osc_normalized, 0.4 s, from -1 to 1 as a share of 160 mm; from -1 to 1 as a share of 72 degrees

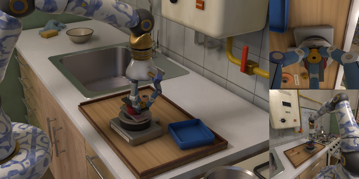R 518 -14 138, 0 0 -100, -97 22 0, 20, tips 0 -18 146, 15 9 146, -16 9 146. Base. Camera 308 -961 660, 17 88 -44, 98 -20 -2

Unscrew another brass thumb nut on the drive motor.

[-0.001, -0.005, 0.000, -0.001, 0.000, -0.050, 0.90, 0.000, -0.068, 0.028, 0.083, 0.049, 0.047, -0.084, 0.050, 0.046, 0.000, 0.000, 0.000]
